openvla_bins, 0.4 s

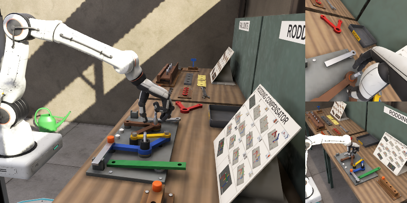R 8 72 1120, -2 95 31, 94 -8 32, 62, tips 21 25 176, 34 108 178, 9 109 178, -14 57 93, -30 56 84. Base. Camera 1341, 2 -95 -31

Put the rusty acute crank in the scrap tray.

128 130 129 128 128 128 115 128 129 128 128 127 128 128 128 128 128 128 128 128 128 128 128 128 128
